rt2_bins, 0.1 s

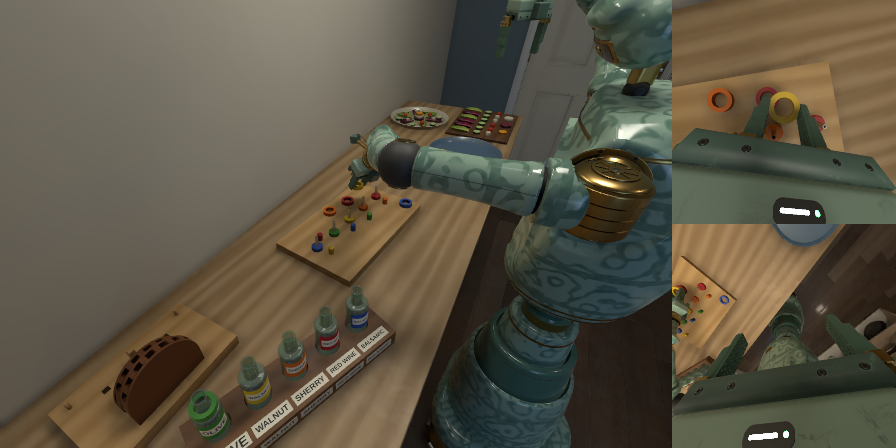R 310 -302 461, 0 0 -100, -56 -83 0, 110. L 621 16 96, 48 -17 -86, -40 -91 -5, 38. Base. Camera 131 814 653, 47 -64 -61, -82 -58 -2

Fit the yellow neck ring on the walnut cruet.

0 128 128 128 128 128 128 0 122 146 132 130 127 128 189 128 128 128
